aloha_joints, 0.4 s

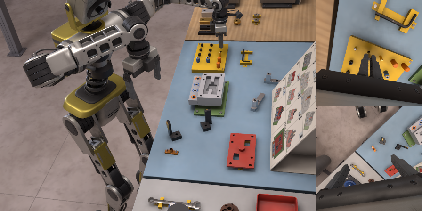R joints 129 30 -100 97 -56 96 -114, 391 -101 1189, 0 0 -100, 0 100 0, 110. L joints 117 116 -115 111 -101 94 -145, 241 529 940, 0 0 -100, 60 -80 0, 7. Torso joints 438. Base. Camera 1203 -818 2017, -56 52 -65, 75 65 -12
[2.048, 2.017, -2.008, 1.941, -1.757, 1.643, -2.531, 0.06, 2.254, 0.527, -1.751, 1.700, -0.969, 1.672, -1.990, 1.00, 0.438, 0.000, 0.000, 0.000]

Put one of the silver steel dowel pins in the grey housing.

[2.026, 1.861, -1.920, 2.126, -1.628, 1.718, -2.398, 0.00, 2.255, 0.526, -1.751, 1.699, -0.968, 1.673, -1.990, 1.00, 0.437, 0.000, 0.000, 0.000]
